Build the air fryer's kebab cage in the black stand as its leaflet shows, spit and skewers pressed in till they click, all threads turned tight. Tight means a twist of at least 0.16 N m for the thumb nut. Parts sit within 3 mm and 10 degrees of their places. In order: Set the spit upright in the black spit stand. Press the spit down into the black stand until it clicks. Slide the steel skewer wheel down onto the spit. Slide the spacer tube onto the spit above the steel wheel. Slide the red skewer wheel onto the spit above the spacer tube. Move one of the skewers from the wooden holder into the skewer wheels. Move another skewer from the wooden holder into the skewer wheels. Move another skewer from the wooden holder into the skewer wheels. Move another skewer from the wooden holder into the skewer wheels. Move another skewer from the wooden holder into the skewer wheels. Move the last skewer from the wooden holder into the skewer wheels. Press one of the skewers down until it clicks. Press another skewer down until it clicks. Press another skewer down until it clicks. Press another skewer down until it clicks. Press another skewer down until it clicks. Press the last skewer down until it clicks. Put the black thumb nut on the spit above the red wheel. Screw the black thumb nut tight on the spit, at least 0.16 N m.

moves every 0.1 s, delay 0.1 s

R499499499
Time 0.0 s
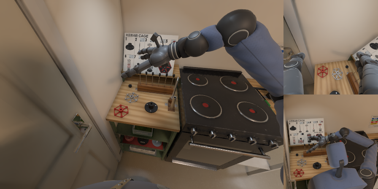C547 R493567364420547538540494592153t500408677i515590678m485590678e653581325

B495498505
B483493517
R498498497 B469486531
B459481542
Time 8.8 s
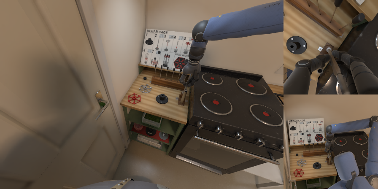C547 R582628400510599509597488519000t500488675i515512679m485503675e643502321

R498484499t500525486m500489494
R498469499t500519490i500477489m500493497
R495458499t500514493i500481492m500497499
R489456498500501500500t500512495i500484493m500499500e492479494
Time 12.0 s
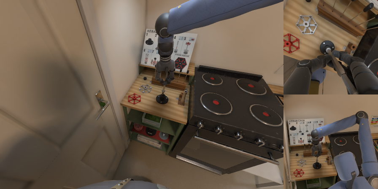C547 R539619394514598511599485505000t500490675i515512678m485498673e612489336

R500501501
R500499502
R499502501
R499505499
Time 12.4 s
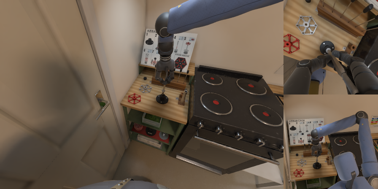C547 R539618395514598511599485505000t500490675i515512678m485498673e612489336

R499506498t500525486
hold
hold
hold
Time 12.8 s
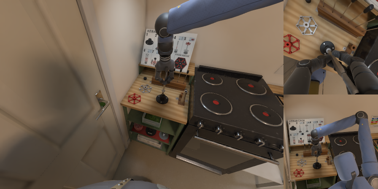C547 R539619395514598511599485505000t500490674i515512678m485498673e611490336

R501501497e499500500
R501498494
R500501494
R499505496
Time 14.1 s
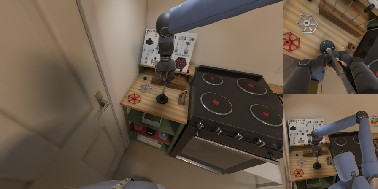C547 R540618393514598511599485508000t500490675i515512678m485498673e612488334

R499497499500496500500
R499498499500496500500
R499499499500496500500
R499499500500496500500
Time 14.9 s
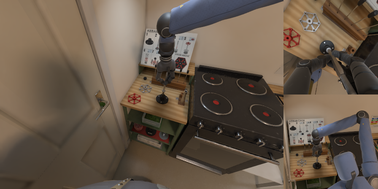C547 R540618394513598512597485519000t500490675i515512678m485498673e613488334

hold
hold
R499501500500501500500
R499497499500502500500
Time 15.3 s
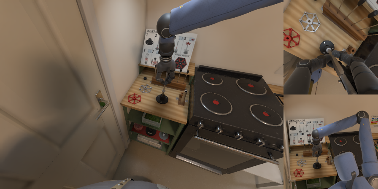C547 R540619394513598513597485518000t500490675i515512678m485498673e613488335

R499497499500503500500
R499497499500504500500
R498497499500505500500
R498497499500505500500
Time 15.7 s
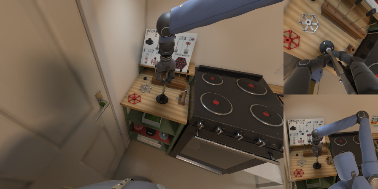C547 R540618394513598512598485514000t500490675i515512678m485498673e613488334

R498498499500505500500
R499498499500505499500
R499498499500505499500
R498498499500505500500
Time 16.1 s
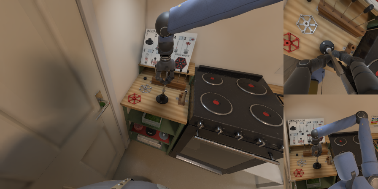C547 R540618394515598510599485506000t500490675i515512678m485498673e612489335

R498498499500505500500e498501502
R498498500500505500500e497500502
R498498500500505500500t500524487i500468482
R498498499500505500500
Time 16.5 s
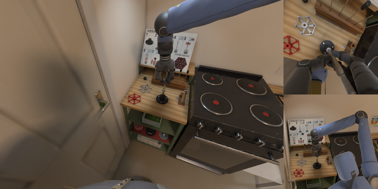C547 R539618394515598509599485499000t500490675i515512678m485498673e611489335

R498498499500505500500
R498499499500504500500
R499503499500503499500
R499506499
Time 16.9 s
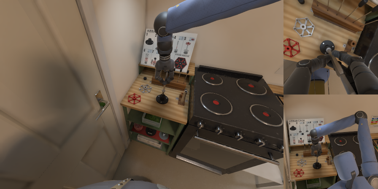C547 R539618394515598508599485492000t500489675i515512678m485498673e610489336

R499506499
R499505499500500500500
R500505499
hold
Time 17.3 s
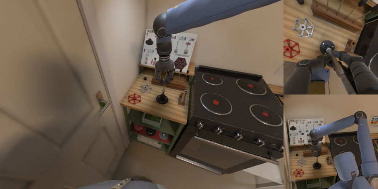C547 R539619395516598508598485491000t500490675i515512678m485498673e609490337

hold
R499501498500499500500
R499497498500498500500
R499496499500497500500
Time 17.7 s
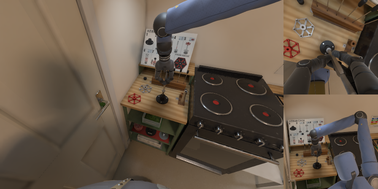C547 R539619394516598509599485492000t500490675i515512678m485498673e610490337

R499497499500496500500
R498497498500496500500
R498497498500496500500
R498497499500496500500
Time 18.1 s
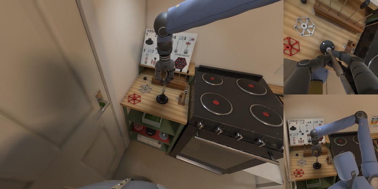C547 R539618394515598509599485497000t500489675i515512678m485498673e610489336

R499498499500496500500
R499499499500496500500
R498500499500496500500t500524488i500467482
R498503499
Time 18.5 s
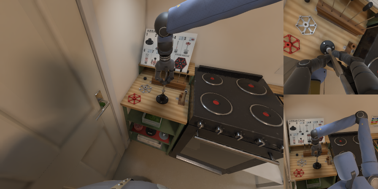C547 R539618394515598510599485503000t500489675i515512678m485498673e611489335

R499506499
hold
hold
hold
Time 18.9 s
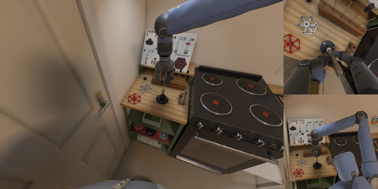C547 R539619394514598511599485505000t500490675i515512678m485498673e611489336

R502501499
R504498499
R504502499
R502505498
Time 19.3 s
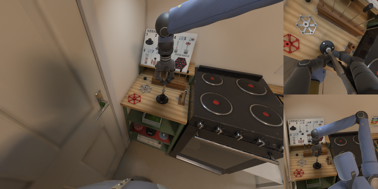C547 R540618394514598510599485505000t500489675i515512678m485497673e612489335

R500506498
hold
hold
hold
R500501499499499499500
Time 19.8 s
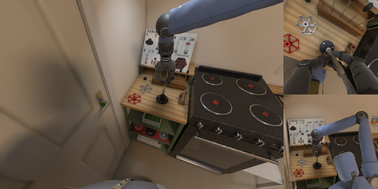C547 R540619395514598511599485505000t500490675i515512678m485498673e612490336

R500497499500498499500
R500497499500497500500e500497498
R499497499500496500500i500466481
R499497498500496499500
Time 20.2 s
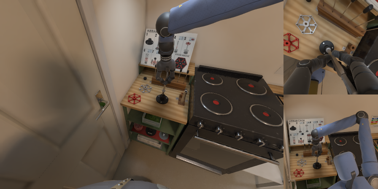C547 R540618394514598511599485507000t500489675i515512678m485497673e612488335

R498498499500496499500
R498498499500496500500
R498498499500496500500
R498498499500496500500
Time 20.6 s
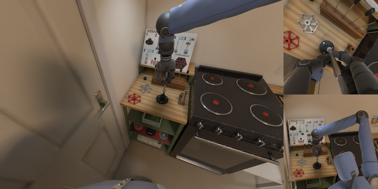C547 R540618394514598511598485513000t500489676i515511678m485497673e612488334

R498500499500496500500
R498503499
R499506499
R499506499
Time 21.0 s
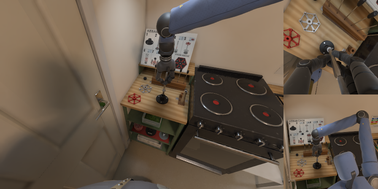C547 R540618394513598512597485518000t500489675i515511678m485497673e612488334

hold
hold
hold
R500501497
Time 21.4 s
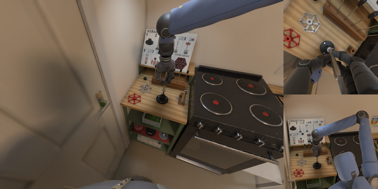C547 R539619395513598512597485518000t500489675i515511678m485497673e612488335

R500499496
R500502496
R500505497
R499506498
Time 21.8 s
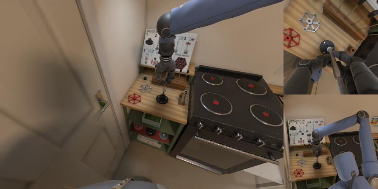C547 R540619393513598512597485518000t500489675i515511678m485497673e613488334

R499506499500500500500
hold
hold
R501501500499501500500
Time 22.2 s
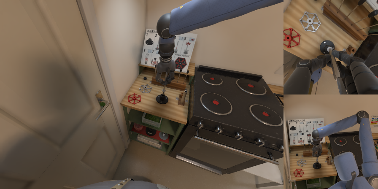C547 R539619394513598513597485518000t500489675i515511678m485497673e613488335

R500497500499502500500
R499497499500503500500
R499497499500505500500
R499497499500505500500
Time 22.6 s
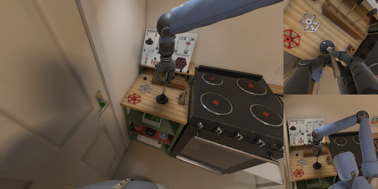C547 R540618393513598512598485515000t500489676i515511678m485497673e613488334

R498498499500505499500
R498498499500505499500
R498498499500505500500
R499498499500505500500
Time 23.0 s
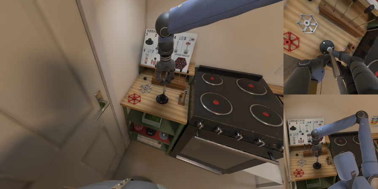C547 R540618393514598511599485508000t500489676i515511678m485497673e612488335

R499498499500505500500
R498498499500505500500
R498498499500505500500
R498498500500505499500
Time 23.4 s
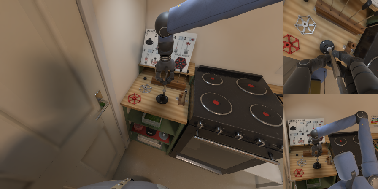C547 R539618393515598509599485500000t500489676i515511678m485497673e611489335

R498498500501504499500
R498498499501504500500
R499499499500505500500
R499503499
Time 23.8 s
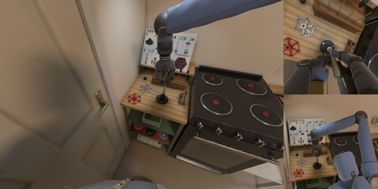C547 R539618393516598509599485494000t500489676i515511678m485497673e611489336

R498506499
R498506499e499504503
Re499504502
hold
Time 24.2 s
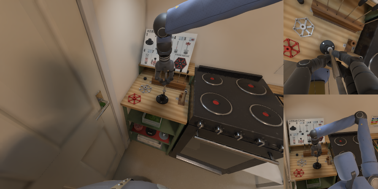C547 R539619394516598509598485492000t500489675i515511678m485497673e610490337

hold
R500501500
R500498502
R500502501
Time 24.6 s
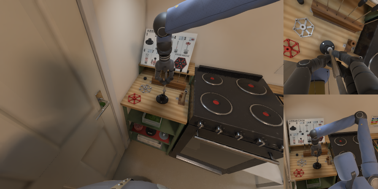C547 R539618394516598508598485492000t500489675i515511678m485497673e610489337

R499505499
R499506498
hold
hold
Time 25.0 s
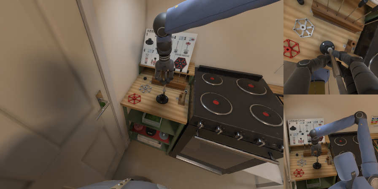C547 R539619395516598509598485492000t500489675i515511678m485497673e610490337

R500501499
R500497499500499500500
R500497500500497500500
R499497499500496500500
R499497499500496500500
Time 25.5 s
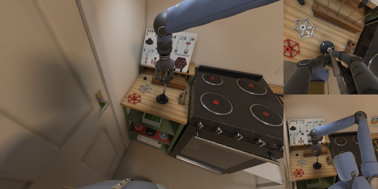C547 R539618395516598509599485494000t500489676i515511678m485497672e610489336

R499497499500496500500
R499498500500496500500
R499498500500495500500
R499499500500496500500
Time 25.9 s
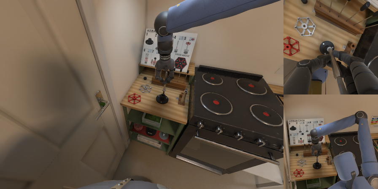C547 R539618395515598509599485500000t500489676i515511678m485497672e610489336

R499499500500496500500
R499503500
R499506499
R499506499
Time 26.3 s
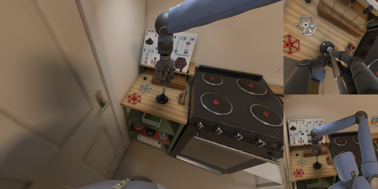C547 R539618396514598510599485505000t500489676i515511678m485497672e611489336

hold
hold
hold
R500501496
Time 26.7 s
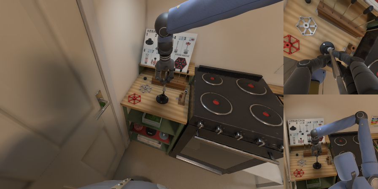C547 R539618396514598511599485505000t500489675i515511678m485497672e611489336

R500497494
R500498492e501497498
R499499491
R499502493
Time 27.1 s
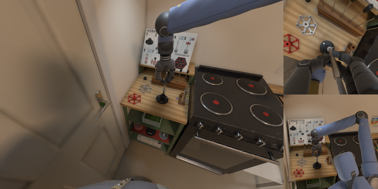C547 R539618394514598510599485505000t500489676i515511678m485497672e611488335

R499505496
R499506498
hold
hold
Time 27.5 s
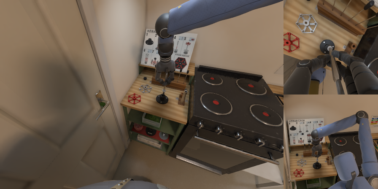C547 R539619393514598511599485505000t500489676i515511677m485497672e612488335

hold
R501500499499499500500
R501496500499498500500
R500496500500497500500
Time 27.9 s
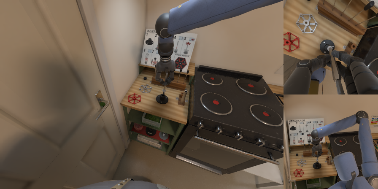C547 R540618393514598511599485506000t500489676i515511677m485497672e612488335

R499497499500495500500
R499497499500495500500
R499497499500495500500
R499498500500495500500
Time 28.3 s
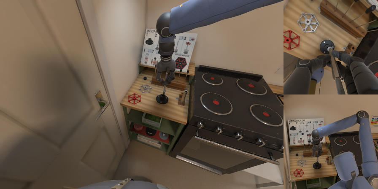C547 R540618393514598511598485512000t500489676i515511678m485496672e613488334

R499498500500495500500
R499498500500495500500
R499498500500495499500
R499498500500495499500
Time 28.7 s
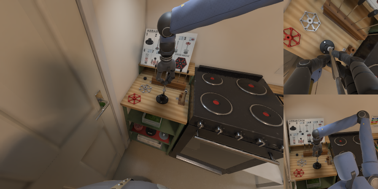C547 R540618393513598512597485520000t500489676i515511678m485496672e613487333

R499498500501496500500
R499498500501496500500
R499498500500495500500
R499498500500495500500
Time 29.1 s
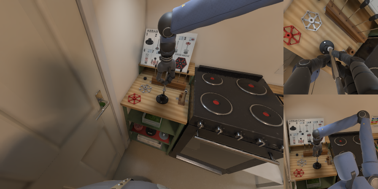C547 R540618393512598513595485526000t500489676i515511678m485496672e614487333

R499499499500495500500
R499503499
R498506499
R499506499500499500500
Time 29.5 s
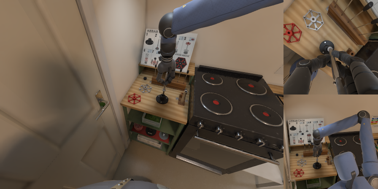C547 R540619394511598514594485531000t500489676i515511678m485497672e614487333

hold
hold
hold
R499501499499501500500
R499497499499503500500
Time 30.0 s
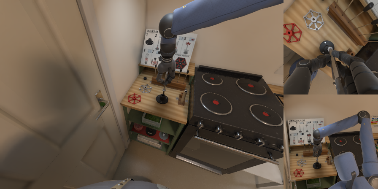C547 R540619394511598515593485532000t500489675i515511677m485497672e615488334

R499496499500504500500
R498497499500504500500
R498497498500505500500
R498497499500505499500
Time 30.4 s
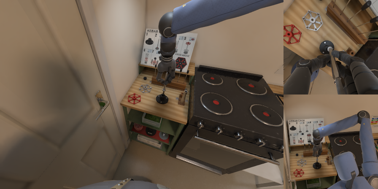C547 R540618394512598513595485528000t500489676i515511678m485496672e614488333

R498498499500505499500
R498498499500505500500e497500502
R499498499500505500500
R499498500501504500500
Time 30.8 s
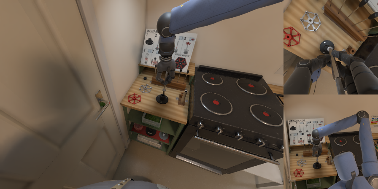C547 R540618394513598512597485521000t500489676i515511678m485496672e613488334

R498499499500504500500
R498498499500505500500
R498498499500505500500
R499498499500505500500
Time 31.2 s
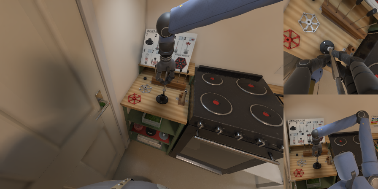C547 R539618394513598511598485514000t500489676i515511678m485496672e612488334

R499498499500505499500
R499498499500505499500
R498498499501504500500
R498498500501505500500
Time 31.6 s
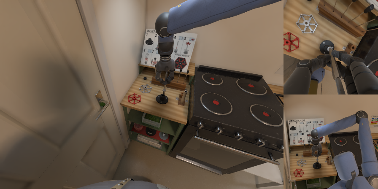C547 R539618394515598510599485507000t500489676i515511678m485496672e611488335

R499498500500505500500
R498498499500505500500
R498498499500504500500
R498498499500504499500
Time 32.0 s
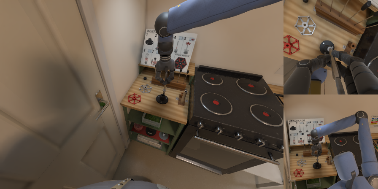C547 R539618394515598509599485500000t500489676i515511678m485496672e611489335

R498498500500505499500
R498498499500505500500
R499498499500505500500
R499498499500505500500
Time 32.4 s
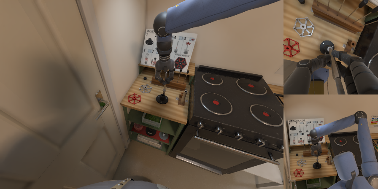C547 R539618394516598508599485493000t500489676i515511678m485496672e610489336

R498498499500505500500
R498498499500505500500
R498498499501504500500
R498498499501504499500
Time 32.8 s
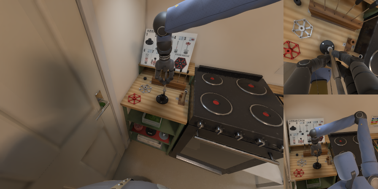C547 R539618394516598507598485485000t500489676i515511678m485496672e610490337

R498498499500505499500
R498499500500505500500
R499503500500503500500
R500506499
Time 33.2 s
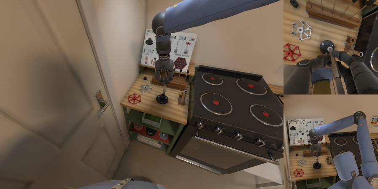C547 R539618394517598506597485479000t500489676i515511678m485496672e609491337

R499505499
R500505499
hold
hold
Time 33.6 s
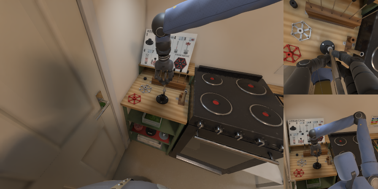C547 R539619395517598506596485478000t500489676i515511677m485496672e609491339

R500500499
R500497499500498500500e501498498
R500496499500496500500e501497497
R500497498500495500500e502499498
R499497498500496500500e502500500
